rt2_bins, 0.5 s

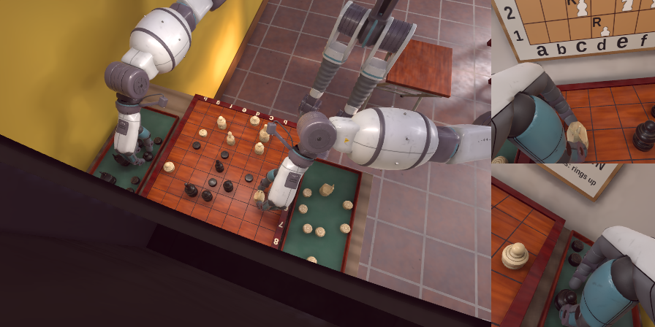R 798 -443 42, 0 1 -100, 99 13 0, 14, tips 22 34 153, 23 83 155, 8 54 93. L 723 -29 76, 18 -36 -91, -89 -46 0, 15, tips 21 -32 153, 23 -80 155, 9 -55 83. Base. Camera 890 30 754, -31 -21 -93, -53 85 -1

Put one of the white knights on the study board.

0 128 128 128 128 128 125 248 128 134 129 129 120 128 128 128 128 128 128 128 129 128 125 219 128 135 129 127 122 129 128 128 128 128 128 128
